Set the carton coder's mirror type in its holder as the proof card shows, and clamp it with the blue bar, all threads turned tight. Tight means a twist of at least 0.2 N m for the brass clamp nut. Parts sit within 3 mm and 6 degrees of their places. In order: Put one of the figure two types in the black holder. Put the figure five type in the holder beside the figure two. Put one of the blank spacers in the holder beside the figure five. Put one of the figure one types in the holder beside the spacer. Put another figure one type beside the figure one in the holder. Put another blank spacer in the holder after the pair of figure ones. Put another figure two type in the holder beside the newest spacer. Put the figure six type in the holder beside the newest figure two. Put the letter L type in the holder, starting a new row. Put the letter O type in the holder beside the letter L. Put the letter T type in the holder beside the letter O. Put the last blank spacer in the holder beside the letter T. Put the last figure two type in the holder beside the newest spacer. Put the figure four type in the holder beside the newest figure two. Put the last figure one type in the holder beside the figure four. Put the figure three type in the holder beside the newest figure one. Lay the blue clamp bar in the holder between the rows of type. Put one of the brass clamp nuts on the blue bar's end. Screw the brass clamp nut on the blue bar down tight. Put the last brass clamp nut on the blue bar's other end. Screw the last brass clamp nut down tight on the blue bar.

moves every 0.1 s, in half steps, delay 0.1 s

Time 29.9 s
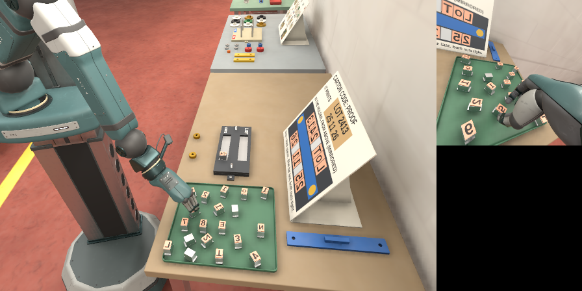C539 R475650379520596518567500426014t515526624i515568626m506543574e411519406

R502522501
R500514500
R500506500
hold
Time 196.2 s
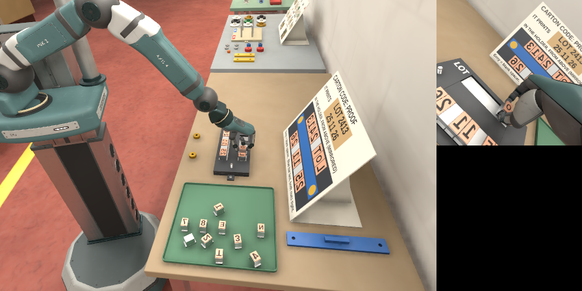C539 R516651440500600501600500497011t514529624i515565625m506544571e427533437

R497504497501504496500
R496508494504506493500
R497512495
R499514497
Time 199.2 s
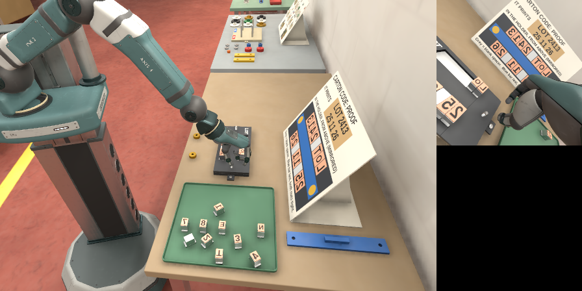C539 R509647415503600493600496492014t515527624i516567625m506544571e424527427

R470502374487506502500
R468500374487508502500
R468500374489508503500i500499500
R470502374488506504500
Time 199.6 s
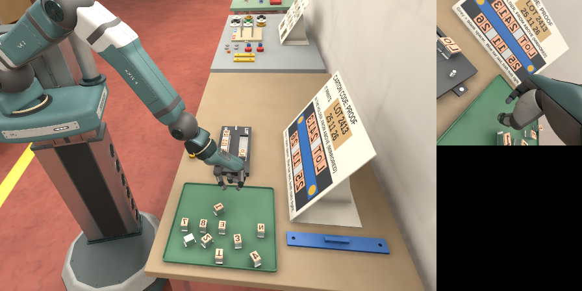C539 R503647389501599485599497487013t515527624i516567625m506544571e421527416

R471502372488506504500
R469502372488506504500t500499501i499503501m500500504
R469502378488506504500t500501500i500501500m500500503
R472502387488504504500i500499500m500500501
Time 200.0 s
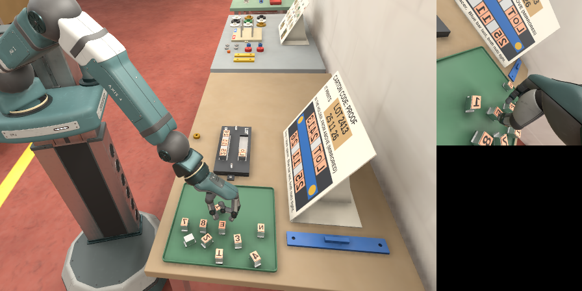C539 R497648364497597477598499483014t515526624i515568625m506543572e418529405

R477500410491504503500t500499500i500499500m500500501
R483500437493502502500
R489500463
R494500481497500501500
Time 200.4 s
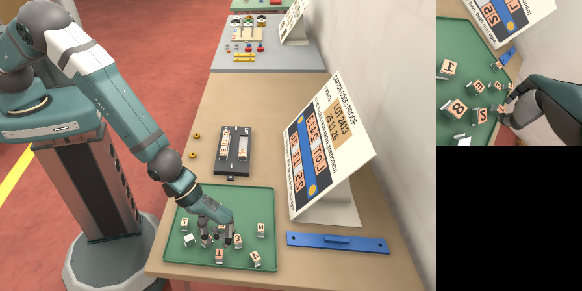C539 R493648347495596471598500481014t515526624i515568625m506543574e416532397

hold
hold
R498500499
hold
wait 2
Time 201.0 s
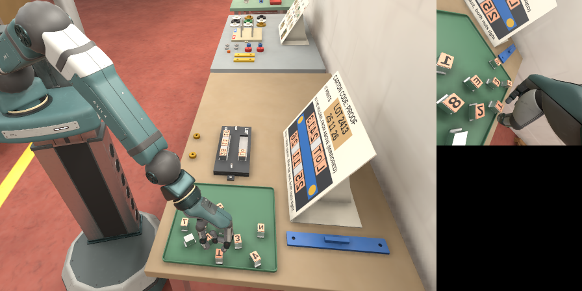C539 R493648346494595470598500481015t515526624i515568625m506543574e415533396

R507510498
R512520496
R511528497
R507528498
R502520501
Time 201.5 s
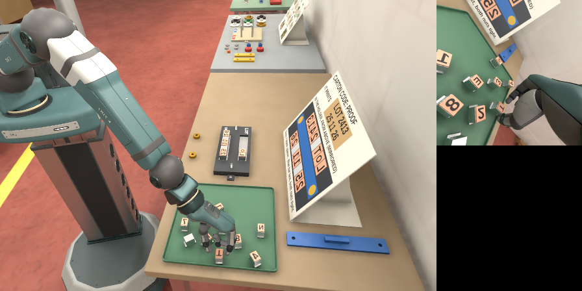C539 R494651345494595471598500481015t515526624i515568625m506543574e417536395

R500512500
R500506500
hold
hold
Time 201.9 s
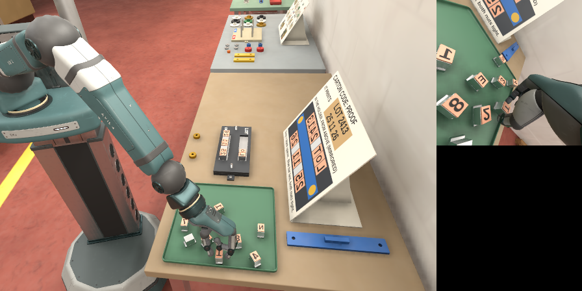C539 R495655345494595471598500481015t515526624i515568625m506543574e418539395

Rt500505500i500496500
hold
Ri500495500
Rt500504500i500495500
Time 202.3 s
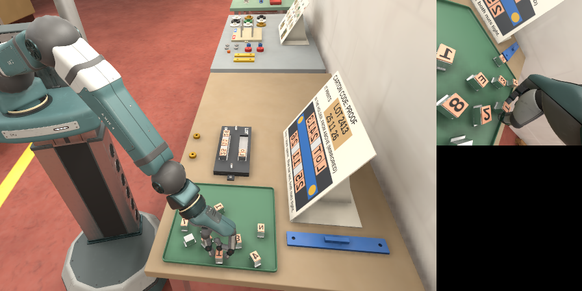C539 R495655345494595471598500481009t515530624i515564625m506543574e418539395

Rt500504500i500495500
Rt500502500i500497500
Ri500497499m500500499
Rm500500498
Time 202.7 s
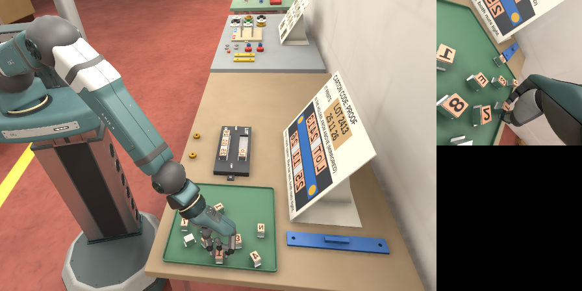C539 R495655345494595471598500481006t515531625i515562626m506543574e418539395

Rm500500497
Ri500499499
hold
hold
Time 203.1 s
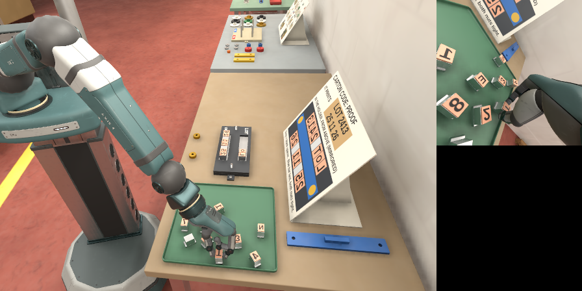C539 R495655345494595471598500481007t515531625i515561625m506543571e418539395

Rt500503499i500497500m500500499
R500498500
R500488500
R500474500
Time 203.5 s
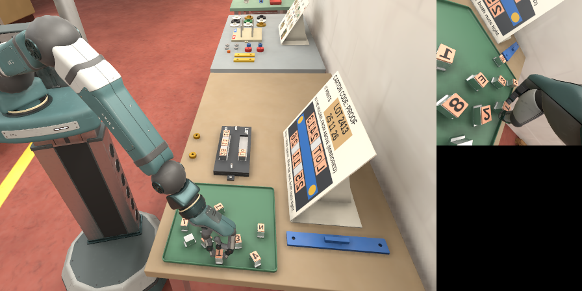C539 R495655345494595471598500481006t515531624i515562626m506543570e418539395

R499454502
R501442509500498500500
R506452540500494500500
R513474574500488500500
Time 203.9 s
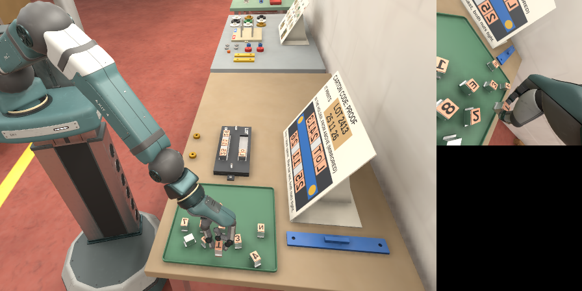C539 R495645346495595470598500482006t515531624i515561626m506543570e416533397

R520496606500482500500
R524508624500478500500
R526512633500478500500
R526512633502478501500
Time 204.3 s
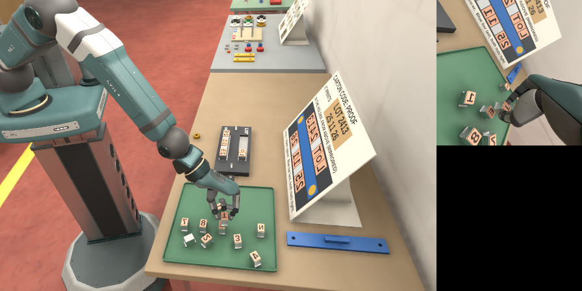C539 R499644368499595469600499495006t515531624i515561626m506543570e417528405

R524512624502478501500
R523514609500480500500
R517520577500486500500
R510526546500492500500
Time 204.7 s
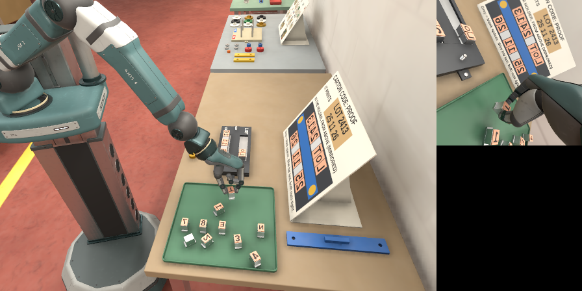C539 R504647392503595470600500510006t515531624i515561626m506543570e421527416

R505532523
R501532511
R501522504
R499512502
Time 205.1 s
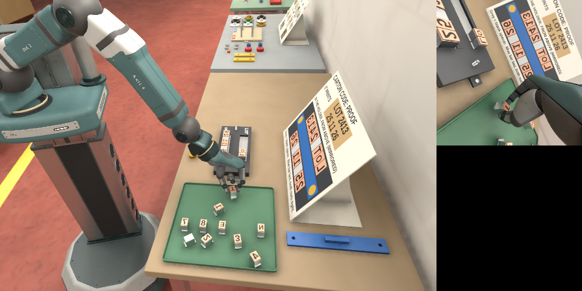C539 R505654396504595470599500512006t515531624i515561626m506543570e424531418

R500504500
R500502500500500500500
R500500500
hold
